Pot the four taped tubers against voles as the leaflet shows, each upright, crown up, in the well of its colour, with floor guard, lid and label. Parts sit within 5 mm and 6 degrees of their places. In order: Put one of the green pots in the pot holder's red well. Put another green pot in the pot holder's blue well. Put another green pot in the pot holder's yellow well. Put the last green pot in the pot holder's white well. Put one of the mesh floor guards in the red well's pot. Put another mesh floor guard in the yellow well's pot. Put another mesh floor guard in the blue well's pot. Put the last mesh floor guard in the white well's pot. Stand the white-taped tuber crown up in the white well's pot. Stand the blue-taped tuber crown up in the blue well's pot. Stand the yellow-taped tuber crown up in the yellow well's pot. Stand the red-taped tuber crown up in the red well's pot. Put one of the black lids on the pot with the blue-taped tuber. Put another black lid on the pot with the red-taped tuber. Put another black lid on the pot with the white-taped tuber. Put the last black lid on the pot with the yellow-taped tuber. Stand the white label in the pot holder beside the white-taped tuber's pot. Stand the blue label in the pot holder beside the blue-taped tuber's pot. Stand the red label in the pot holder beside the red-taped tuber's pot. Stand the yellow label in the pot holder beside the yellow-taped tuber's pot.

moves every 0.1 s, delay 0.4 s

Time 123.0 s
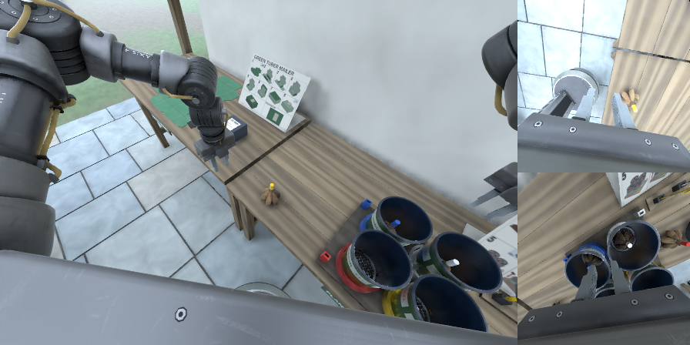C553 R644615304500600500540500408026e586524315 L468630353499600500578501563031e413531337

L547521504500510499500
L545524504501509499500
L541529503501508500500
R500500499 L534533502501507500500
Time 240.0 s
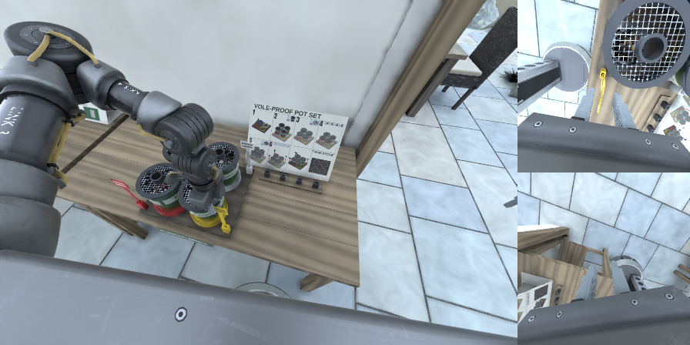C553 R653609301500600500528500404026e596519310 L463637319502600499529500596033e411541339

L457486524501505501500e459492474
L457488524501505501500
L456489525500505501500
L456490524500505501500
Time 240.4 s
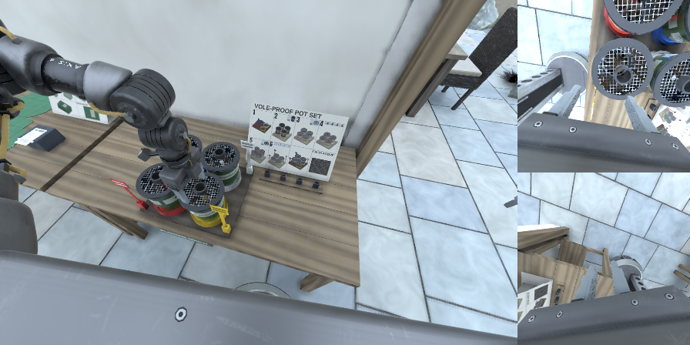C553 R654609301500600500528500404026e597519310 L446624329502600499535500594080e392532330

L456490524501505501500e480492479
L460490523501504501500e485489482
L468491519501503501500e489494487
L478494512e493499492
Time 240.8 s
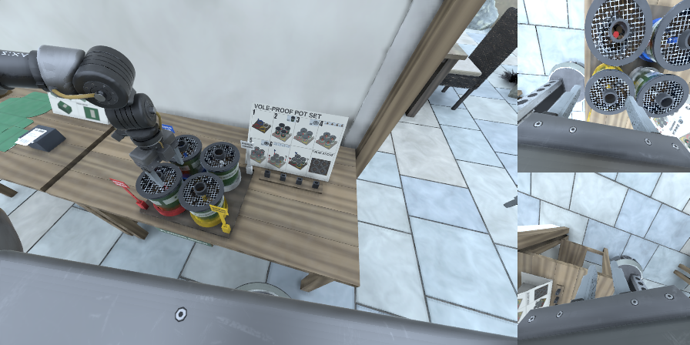C553 R653609301500600500528500404026e596519310 L428619340501600499542500591080e376530319

L489497506500501501500
hold
hold
hold
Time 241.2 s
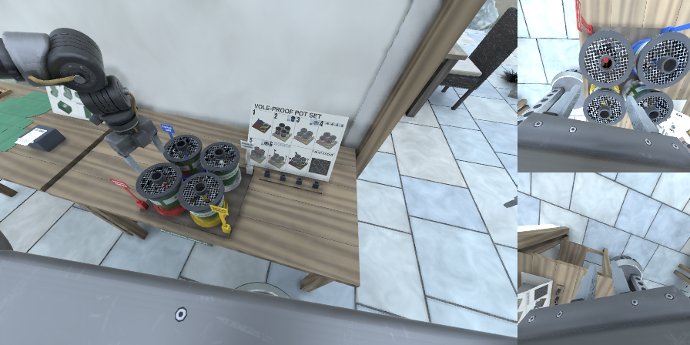C553 R653609301500600500528500404026e596519310 L412615348501600500547500588080e368528311

hold
hold
hold
hold
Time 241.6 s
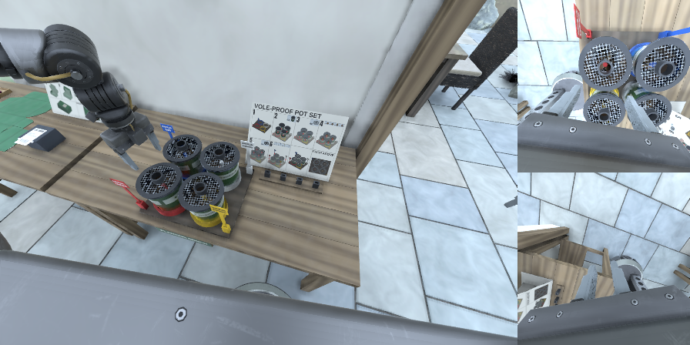C553 R653609301500600500528500404026e596519310 L410615349500600500547500588080e368527310

hold
hold
hold
hold
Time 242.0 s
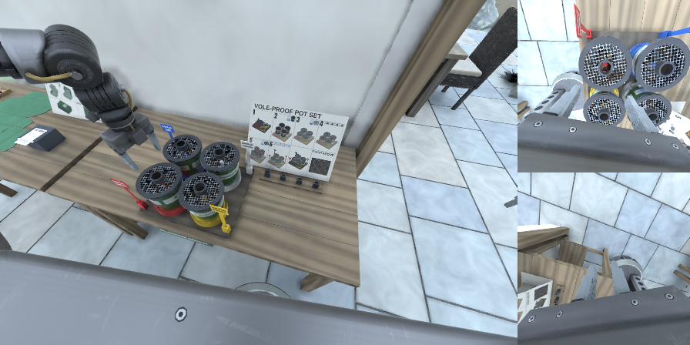C553 R653609301500600500528500404026e596519310 L411615349500600500547500588080e368527310

hold
hold
hold
hold
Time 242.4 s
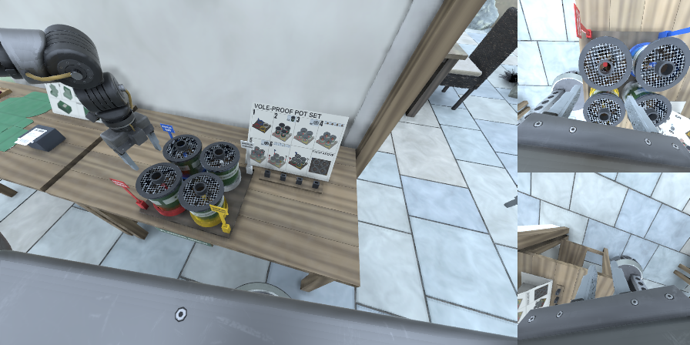C553 R653609301500600500528500404026e596519310 L411615349500600500547500588080e368527310

done
